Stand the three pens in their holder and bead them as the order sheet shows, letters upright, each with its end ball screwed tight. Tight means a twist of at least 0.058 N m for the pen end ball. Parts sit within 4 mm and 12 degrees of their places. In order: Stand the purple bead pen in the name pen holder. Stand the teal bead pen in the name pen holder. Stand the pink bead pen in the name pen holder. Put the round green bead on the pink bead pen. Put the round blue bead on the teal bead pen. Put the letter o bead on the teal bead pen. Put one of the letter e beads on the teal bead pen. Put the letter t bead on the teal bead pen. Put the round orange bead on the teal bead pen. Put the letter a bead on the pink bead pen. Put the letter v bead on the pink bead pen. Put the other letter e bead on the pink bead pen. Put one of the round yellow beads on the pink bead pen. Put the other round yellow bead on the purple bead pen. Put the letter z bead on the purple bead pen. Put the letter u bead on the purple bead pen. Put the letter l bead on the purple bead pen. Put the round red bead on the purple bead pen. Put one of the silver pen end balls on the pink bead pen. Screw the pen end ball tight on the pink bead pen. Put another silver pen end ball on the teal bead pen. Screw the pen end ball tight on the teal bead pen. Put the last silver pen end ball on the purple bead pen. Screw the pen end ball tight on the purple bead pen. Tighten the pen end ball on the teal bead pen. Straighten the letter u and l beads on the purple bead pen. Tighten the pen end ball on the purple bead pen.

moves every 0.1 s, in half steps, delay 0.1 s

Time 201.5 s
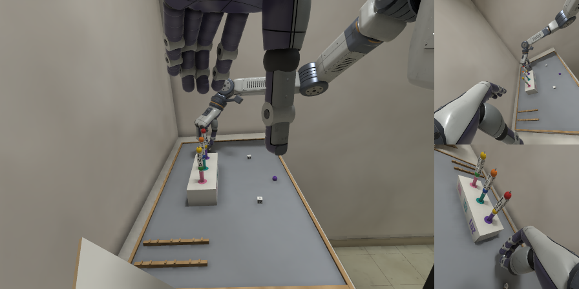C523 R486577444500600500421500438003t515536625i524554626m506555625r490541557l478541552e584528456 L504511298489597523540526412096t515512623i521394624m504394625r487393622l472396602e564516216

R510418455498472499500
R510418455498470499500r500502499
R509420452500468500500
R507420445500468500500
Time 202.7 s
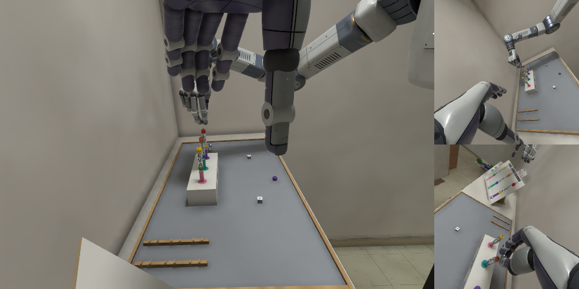C523 R485544398500600500483500401003t515536625i524554626m506555625r490543556l478542551e558522445 L504511298489597523540526412096t515512623i521394624m504394625r487393622l472396602e564516216

R482510417500474500500
R487508436500480500500
R493504466499488502500
R499500491t500509496i499493497l500500499
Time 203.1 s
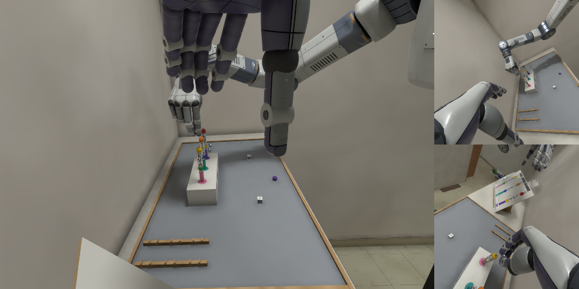C523 R482546383500600500498500400003t515536625i524554626m506555625r490543556l478542551e550523436 L504511298489597523540526412096t515512623i521394624m504394625r487393622l472396602e564516216

hold
hold
hold
hold
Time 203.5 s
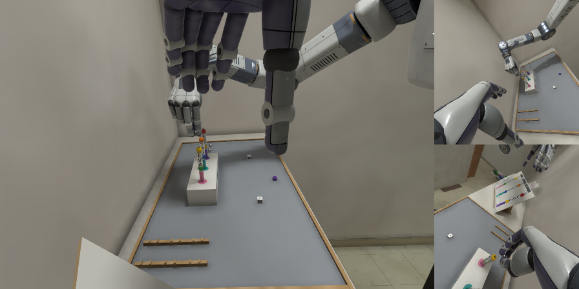C523 R482546384500600500498500400003t514536624i524553625m506555625r490543556l478542551e550523436 L504511298489597523540526412096t515512623i521394624m504394625r487393622l472396602e564516216

R503516497501500498500t502507499i499497499m500498499
R508532495r500500501l501500501
R508532496m500497499r500499501
R504524500l501500502
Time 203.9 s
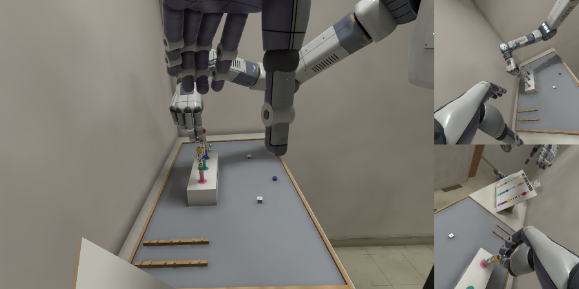C523 R483551383500600500499500400004t514536625i525553626m506555626r490543557l478541551e552525436 L504511298489597523540526412096t515512623i521394624m504394625r487393622l472396602e564516216

R502518501
R500512500500508500500
R498506499500546500500
R500504500500586500500
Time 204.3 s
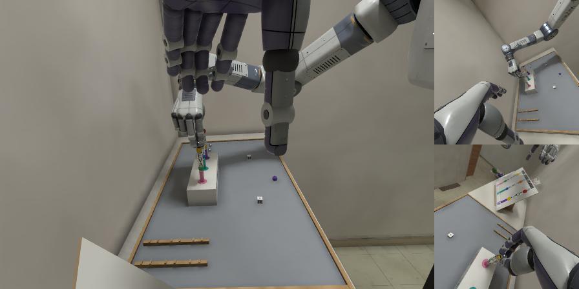C523 R483554383501600500485500401004t514536625i525553626m506555626r490542557l479542552e555527437 L504511298489597523540526412096t515512623i521394624m504394625r487393622l472396602e564516216

R504502501500608500500t502509497i498495498m500496498
R503502499500604500500t502510497l500500499
R499502497499566502500i498494498r500501499
hold
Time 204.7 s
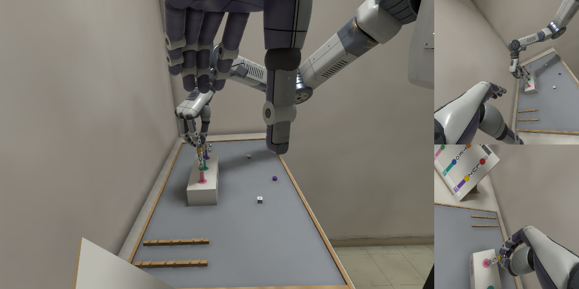C523 R484554383500600500427500432003t514536624i524554625m506555625r490542557l478542552e565533441 L504511298489597523540526412096t515512623i521394624m504394625r487393622l472396602e564516216

R498502499500504500500t503510497l500500499
hold
hold
R502494501
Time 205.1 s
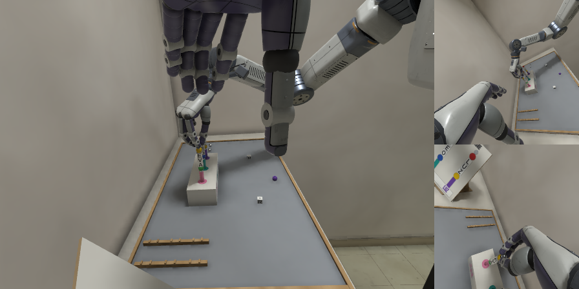C523 R483554383500600500426500433003t515536625i524553626m506555625r490543556l478542551e565533441 L504511298489597523540526412096t515512623i521394624m504394625r487393622l472396602e564516216

R500488500
hold
hold
R500498500
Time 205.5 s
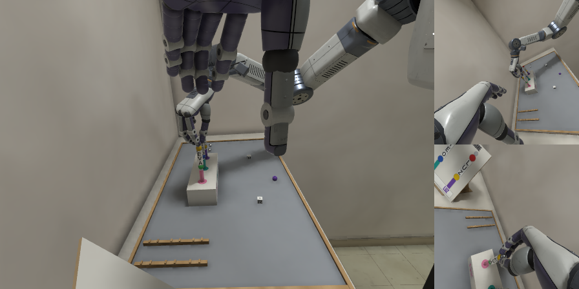C523 R483552383500600500426500433003t515536625i524554626m506555625r490543556l478541551e565532441 L504511298489597523540526412096t515512623i521394624m504394625r487393622l472396602e564516216

hold
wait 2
Re497492508
Re494468528
Re490448543
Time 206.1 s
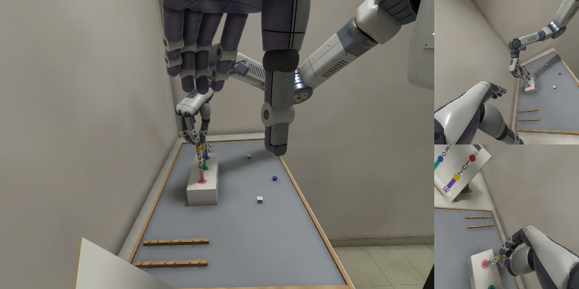C523 R483552383500600500426500433003t515536625i524554626m506555625r490543556l478541551e564529443 L504511298489597523540526412096t515512623i521394624m504394625r487393622l472396602e564516216

Re490440545
Re489440541
Re489442534
Re489442530
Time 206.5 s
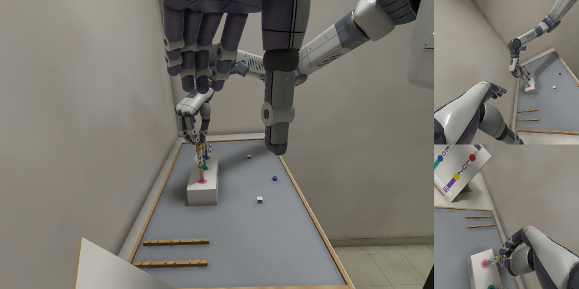C523 R483552383500600500426500433003t515536625i524554626m506555625r490543556l478541551e562517452 L504511298489597523540526412096t515512623i521394624m504394625r487393622l472396602e564516216

Re488442526
Re488444521
Re487446517
Re487448512
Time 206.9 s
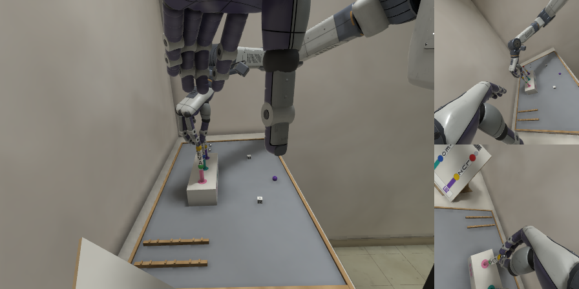C523 R483552383500600500426500433003t515536625i524554626m506555625r490543556l478541551e559505457 L504511298489597523540526412096t515512623i521394624m504394625r487393622l472396602e564516216

Re488448510
Re488448508
Re487448506
Re488448504
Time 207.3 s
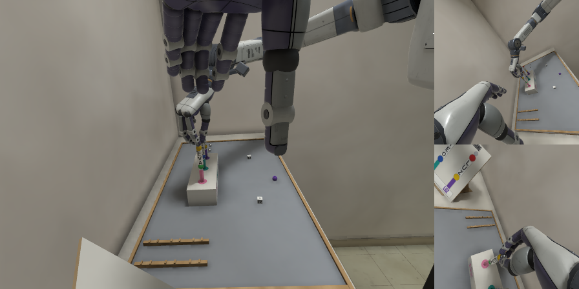C523 R483552383500600500426500433003t515536625i524554626m506555625r490543556l478541551e557493459 L504511298489597523540526412096t515512623i521394624m504394625r487393622l472396602e564516216

Re485450499
Re486450497
Re487454495
Re486452493
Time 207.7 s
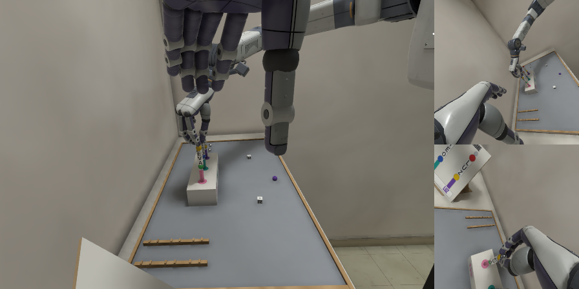C523 R483552383500600500426500433003t515536625i524554626m506555625r490543556l478541551e554483459 L504511298489597523540526412096t515512623i521394624m504394625r487393622l472396602e564516216

Re484448492
R502502501e488460491 Le500498500
R501510498e492484493
R503512499501514498500e496510499
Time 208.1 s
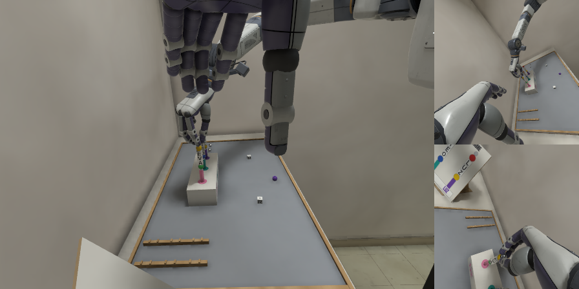C523 R483553383500600500426500433003t515536625i524554626m506555625r490543556l478541551e552475457 L504511298489597523540526412096t515512623i521394624m504394625r487393622l472396602e564516216

R500506500501540498500
R500502500500558500500
R501502498500568500500
R499500497500584500500
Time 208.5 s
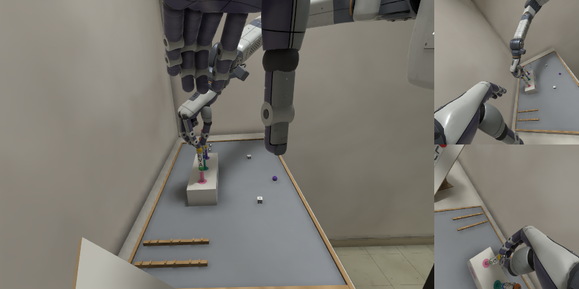C523 R484553383501600499406501466003t515536625i524554626m506555625r490543556l478541551e551479456 L504511298489597523540526412096t515512623i521394624m504394625r487393622l472396602e564516216

R496500499502594501500e461520462
R496502499503598499500
R499502497503600499500
R499500497503598499500e445518431
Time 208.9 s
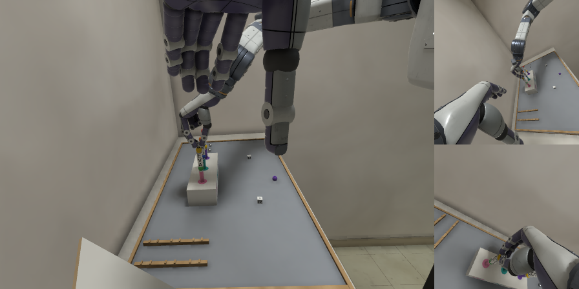C523 R483553383501600499407501537003t515536625i524554626m506555625r490543556l478541551e542484447 L504511298489597523540526412096t515512623i521394624m504394625r487393622l472396602e564516216

R499502497503598499500
R498500499503600499500t501510497
R500502500501600498500e459520425
R501502498501598496500e459484425
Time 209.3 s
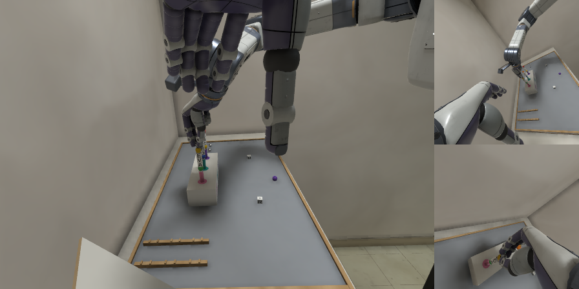C523 R483554383500600499455501589003t515536624i524553626m506555625r490543556l478541551e532489432 L504511298489597523540526412096t515512623i521394624m504394625r487393622l472396602e564516216

R501502498501600496500e461456426
R500502500503600497500e466448426
R500500500501580498500e478456445
R498500499500540500500
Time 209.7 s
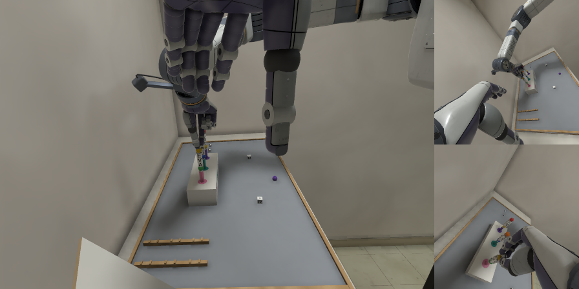C523 R483553382500600500523500597003t514536624i524553626m506555625r490543556l478541551e525479418 L504511298489597523540526412096t515512623i521394624m504394625r487393622l472396602e564515216

R500500500501512498500
R502500501
hold
hold
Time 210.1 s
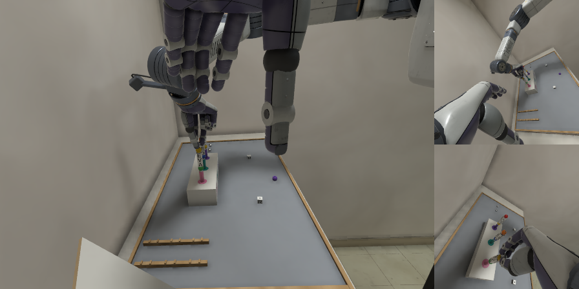C523 R483553383501600500528500596003t514536624i524553626m506555625r490543556l478541551e525479416 L504511298489597523540526412096t515512623i521394624m504394625r487393622l472396602e564515216

R501502498500496500500t501505499i499497499m500498499
R501504498499486502500t500501500i500499500m500499500
R500504500497450501500t500498500i500502500m500502500
R502504501498414499500t500496500i500504500m500504500e511468538 Le498500499
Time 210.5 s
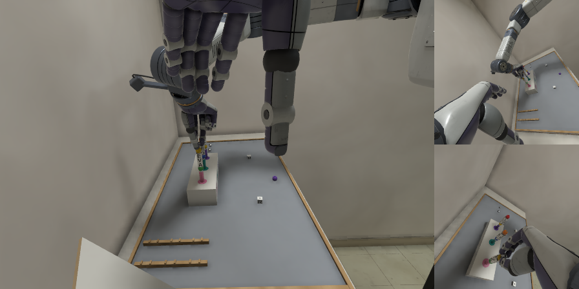C523 R483554382500600500511500599005t514535625i524555626m506556625r490543556l478541551e526478418 L504511298489597523540526412096t515512623i521394624m504394625r487393622l472396602e564515216

R502502501500396500500t500492499i500513500m500510500r500499502l500499501
R502500501500392500500i500512500m500509500r500498503l500499504
R502498501500394500500t501497500i500507500m500505500r500497504l500499503e533470567
R504500501497394501500t501500500i499500499r500499506l501499505e540466570
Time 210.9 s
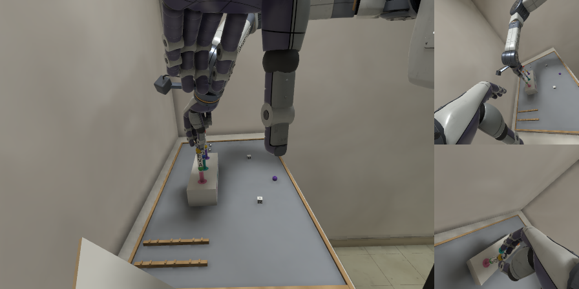C523 R483554382501600500438500578023t514528624i524566626m506565625r490541559l478540554e531471430 L504511298489597523540526412096t515512623i521394624m504394625r487393622l472396602e564515216

R502500501497392501500t501502500r500500504l501500503
R501500503498392499500r500500502l500500503
R501498503498392499500r500500502l500500502e559504577
R501498503497396501500
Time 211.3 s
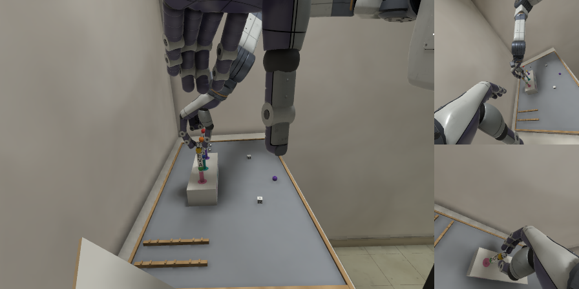C523 R484554382502600501400502509020t515529624i523565625m506565625r490540563l478540558e542468446 L504511298489597523540526412096t515512623i521394624m504394625r487393622l472396602e564515216

R499498504497408503500r500500502
R497500503497422501500r500500502l501500501
R498500499498430499500e504458495
R496498500498442499500l500499501
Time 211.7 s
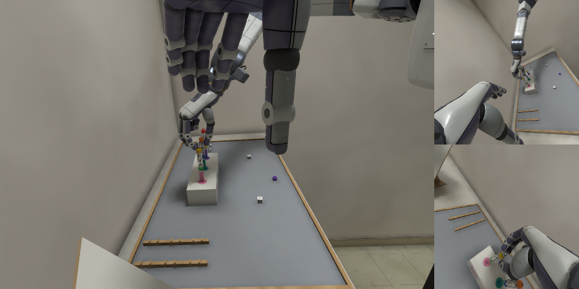C523 R484554383501600500414501449020t515529624i523565625m506565625r490540566l479540559e547463451 L504511298489597523540526412096t515512623i521394624m504394625r487393622l472396602e564516216

R495498502497458501500e494474487
R495500502499464502500e502508505
R499500504500462500500e509542521
R499500502500462500500l501500500e514562526
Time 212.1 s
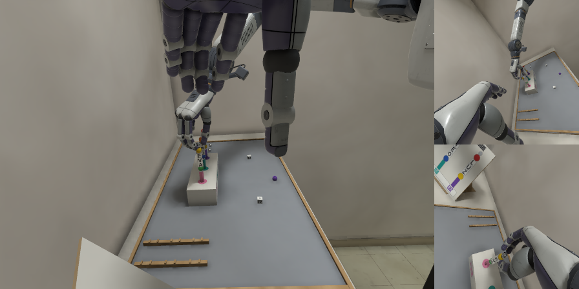C523 R483554383501600500434501425020t515529624i523565625m506565625r490540566l478539560e547463451 L504511298489597523540526412096t515512623i521394624m504394625r487393622l472396602e564515216

R499500502500456500500e511574521
R500502500500442500500e508584514 Le500502500
R500500500498430499500e497586497
R499500502498420499500
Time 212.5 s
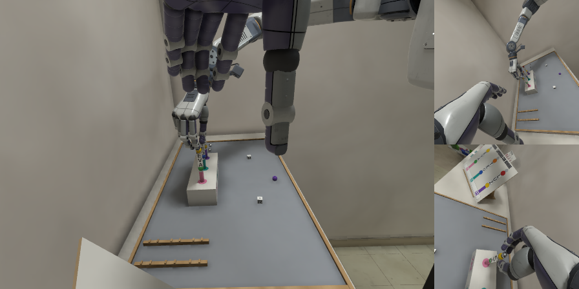C523 R483554383501600500469501405020t515529624i523565625m506565625r490540566l479539560e548480454 L504511298489597523540526412096t515512623i521394624m504394625r487393622l472396602e564515216

R497500501499406502500
R498500499499396502500
R497500497500392500500e435518416
R497500497500390500500
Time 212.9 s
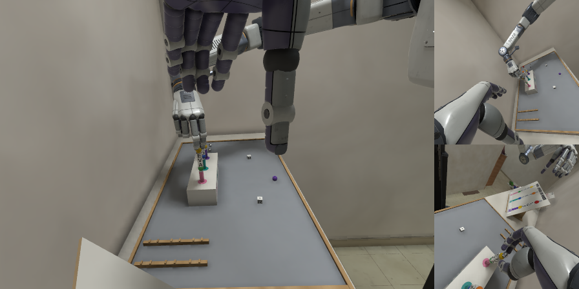C523 R483554383500600499541499409020t515529624i523565625m506565625r490540566l479539560e538488441 L504511298489597523540526412096t515512623i521394624m504394625r487393622l472396602e564515216

R497500497500392500500e440496401
R499500497502392501500t500504500i500496500m500495500
R498498499504392501500e456484405
R499498502502410501500t500504500m500495500
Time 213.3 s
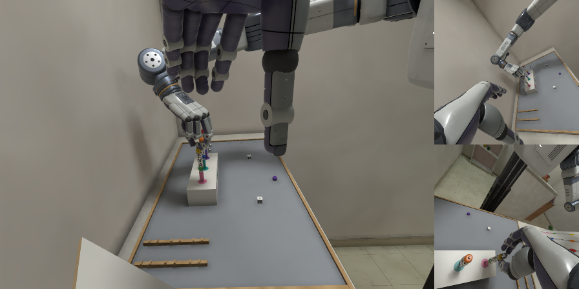C523 R483554383501600498594499466014t515532624i523562625m506561625r490540566l479539560e527487421 L504511298489597523540526412096t515512623i521394624m504394625r487393622l472396602e564515216

R497498501502454501500t500503500i500496500m500495500
R497500503504486501500t500503500m500495500
Rt500503500i500496500m500495499
R499500502502520501500t500504500i500496500m500494499
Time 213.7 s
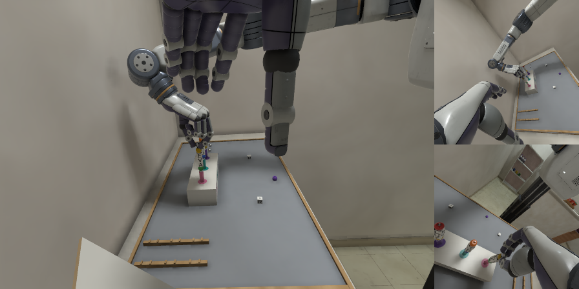C523 R483554383501600499599499486007t516535624i523558625m506556626r490540566l479539560e526486417 L504511298489597523540526412096t515512623i521394624m504394625r487393622l472396602e564515216

R500500500502562501500t499499500i500496500m500499500
R501500503502594501500t500501500i500499500e530502575
R500500504500608500500t500507498i500499499m500497498r500500499l500500499
R501500503500610500500t502513496i499497498m500494497r500500497l500500498e553496598
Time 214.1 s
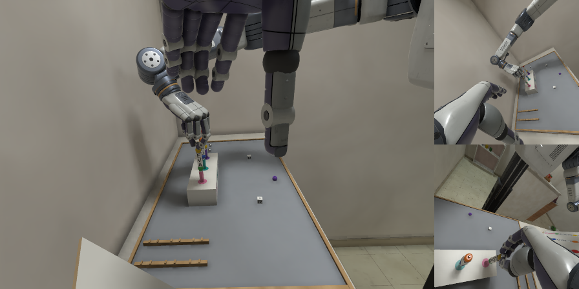C523 R483554383500600500574500432006t515535625i524556625m506556626r490540566l479539560e531487431 L504511298489597523540526412096t515512623i521394624m504394625r487393622l472396602e564515216

R501500503500608500500t502516495i499494498m499492496l501500497
R502500501500608500500t502514495r500500497e563484589
R503500499499610502500i499493498r500500497l501500497
R503500499499602502500r500500497e554470562
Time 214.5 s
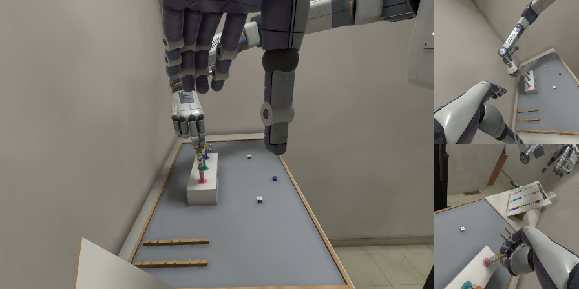C523 R483554383501600501503501400002t515538624i524557626m505553624r490540562l480539556e544484449 L504511298489597523540526412096t515512623i521394624m504394625r487393622l472396602e564515216

R503498499497588501500i498492497m500495498r500500497l500500498e541460545
R501500498499572502500r500500497l500500498
R501500498499566502500e513446511
R501498498499560502500m500497498r500501497l500501498
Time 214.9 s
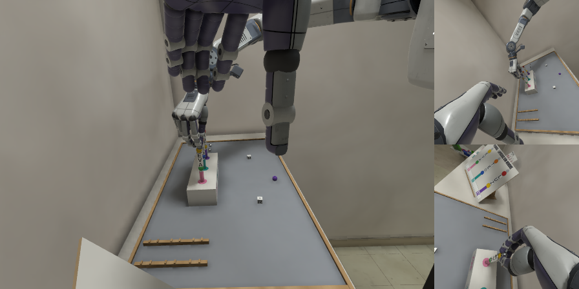C523 R483554383501600500447501415001t515538624i524556625m505552624r491540559l479539553e549474455 L504511298489597523540526412096t515512623i521394624m504394625r487393622l472396602e564516216

R503498499500554500500e504466501
R503500497501550498500e503502503
R501502498500550500500t501507498i498494498m501499500r499501499l500501499e507524509
R500500500500558500500i498493497
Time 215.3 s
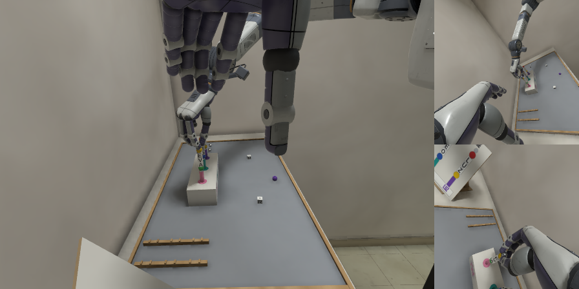C523 R484554383501600500419501441001t515538624i524556625m506552624r490541557l479540552e550473456 L504511298489597523540526412096t515512623i521394624m504394625r487393622l472396602e564515216

R497500501500568500500t502509497i498492497m500498499r499501499l500501499
R496500499500576500500t502512496m500496498r500502499l500501499
R499500497502586501500
R499500497502600501500t502513496i497491497e453520453
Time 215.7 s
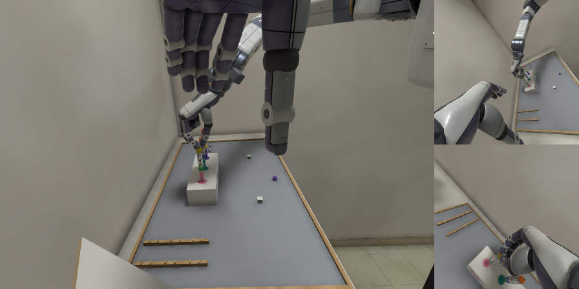C523 R484554383501600499400501493002t515538624i524556625m506552624r490543556l478542551e548479453 L504511298489597523540526412096t515512623i521394624m504394625r487393622l472396602e564515216

R499500497502608501500
R496500499503610499500i497490496e438518424
R498500499503610499500
R499500497503608499500e449526417
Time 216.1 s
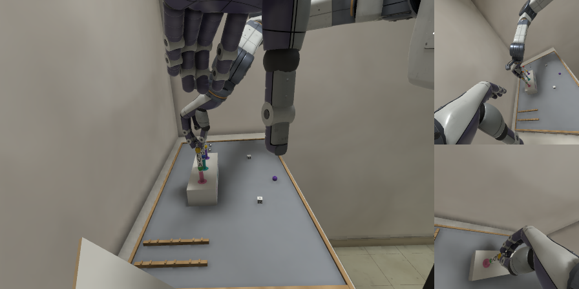C523 R483554383500600499426501567001t516538624i524557626m506552624r490543556l478542551e536483439 L504511298489597523540526412096t515512623i521394624m504394625r487393622l472396602e564515216

R501500498503610497500
R501500498501610496500e461506422
R501502498501608496500e463474422
R498500499501602496500e469458429
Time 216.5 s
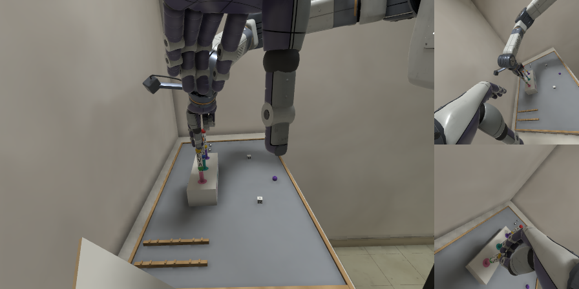C523 R483554382500600499497501600001t516538624i524557625m506552624r490543556l478542551e528484423 L504511298489597523540526412096t515512623i521394624m504394625r487393622l472396602e564516216

R500498500501568498500e482468455
R500498500501528498500i498491497m500498500
hold
hold
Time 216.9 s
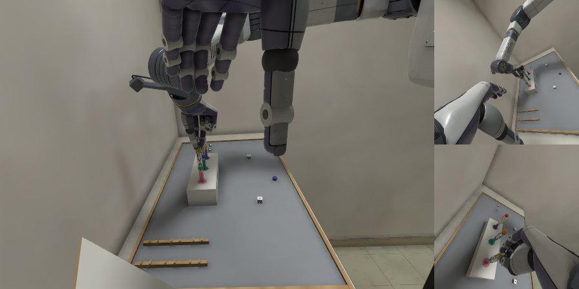C523 R483554382501600500528500596001t516538624i524557626m506552625r490543556l478542551e525481417 L504511298489597523540526412096t515512623i521394624m504394625r487393622l472396602e564515216

Ri498488496
hold
hold
R498498499t501508497i497491496m500499499
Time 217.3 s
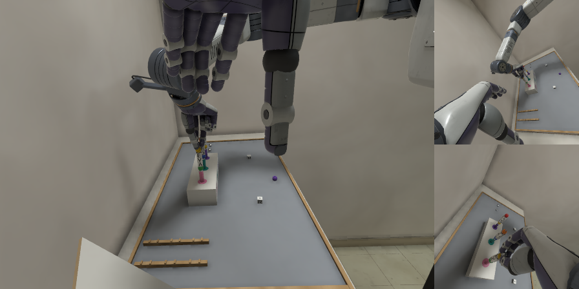C523 R483554382501600500528500596001t516538624i525556626m506552625r490543556l478542551e525480417 L504511298489597523540526412096t515512623i521394624m504394625r487393622l472396602e564515216

hold
hold
Ri498492497
hold
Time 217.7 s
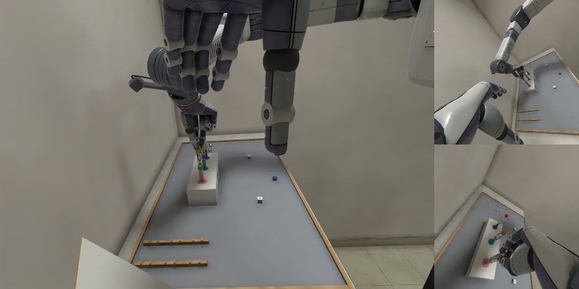C523 R483554382501600500528500596002t516537624i524556625m506552625r490543556l478542551e525480416 L504511298489597523540526412096t515512623i521394624m504394625r487393622l472396602e564515216

R500500500500498500500t501505498i499495498m500500501
R500500500500494500500t500501500i500499500m500499500e501488503
R500500500499474502500t500498500i500502500m500502500e499470504
R500500500499436502500t500496500i500504500m500505500
R502500501500406500500t500492500i500507499m500512500r500499502l500499501e515464542
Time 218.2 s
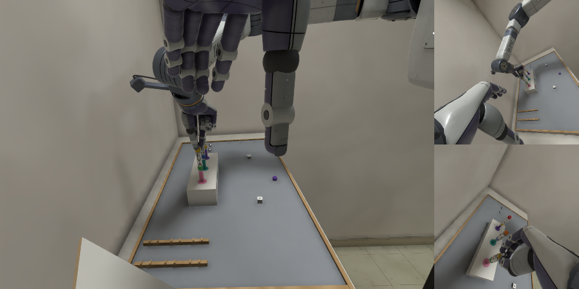C523 R483554382500600500504500600006t516535624i524559626m506553624r490543556l478542551e526476419 L504511298489597523540526412096t515512623i521394624m504394625r487393622l472396602e564516216

R502500501500394500500t500494500i500507499m500514500r500498504l500499503
R502500501498394499500i499504500m500511500r500497505l501498506
R504502501498392499500m500503500r500499506
R502500501497394501500i499499500l500499502
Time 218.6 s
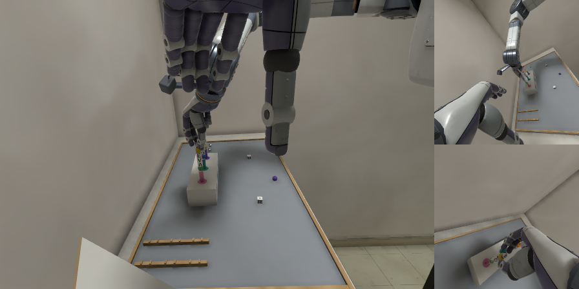C523 R483554382501600500431501573022t516530624i524565625m506567625r490540561l479540556e532470432 L504511298489597523540526412096t515512623i521394624m504394625r487393622l472396602e565515216

R502500501497392501500t499500500i500499500m500498501r500501503l500500502e551480576
R501498503499392502500r500500502
R501498503498394499500r500500502
R499498502498400499500l500500502
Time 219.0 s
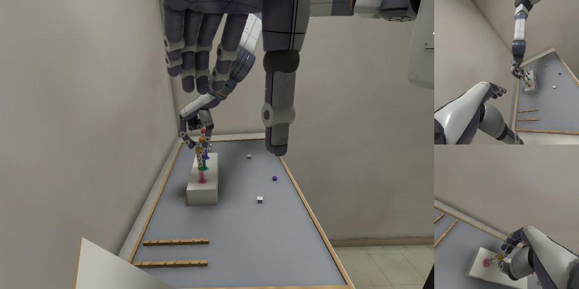C523 R484554382502600501400502501020t515529624i524565625m506565626r490541565l478539558e543466447 L504511298489597523540526412096t515512623i521394624m504394625r487393622l472396602e564515216

R499500504497414501500r500499501
R499502502497422501500r500499501e513462505
R497500501498436499500l501500501
R496498500498452499500e491456478
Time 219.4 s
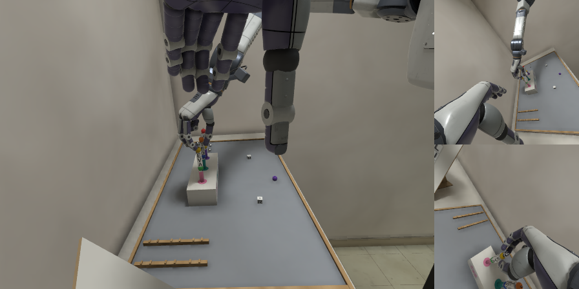C523 R484554383501600501417501445020t515529624i524565625m506565626r490540566l478539559e546459449 L504511298489597523540526412096t515512623i521394624m504394625r487393622l472396602e564516216

R496498500497464501500e495484490
R495500502499468502500e505514510
R497500503500468500500
R501502503500466500500e514566531
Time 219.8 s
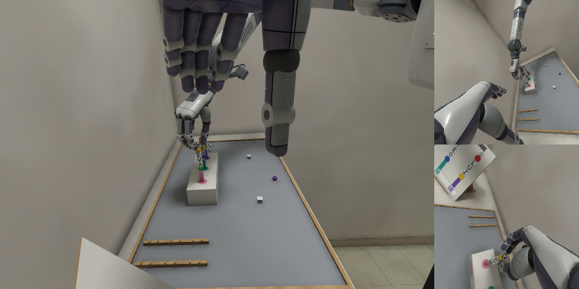C523 R483554383501600500433501425020t515529624i524565625m506565626r490540566l479539560e546461450 L504511298489597523540526412096t515512623i521394624m504394625r487393622l472396602e564515216

R500500500500462500500e515578529
R500500500500448500500e511588521
R500500500498432499500e502590505 Le500500500
R499500502498422499500
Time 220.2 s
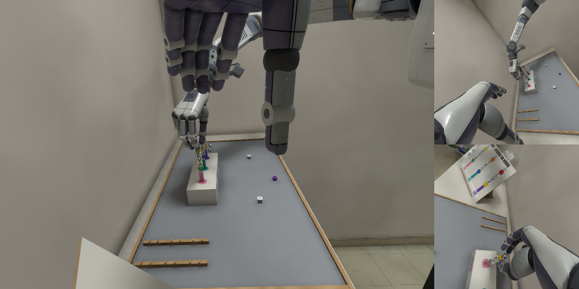C523 R483554383501600500466501406020t515529624i524565625m506565626r490540566l479539560e548479454 L504511298489597523540526412096t515512623i521394624m504394625r487393622l472396602e564515216

R497500501497408501500
R496500499499398502500
R497502497500392500500
R499500497500392500500e434508407
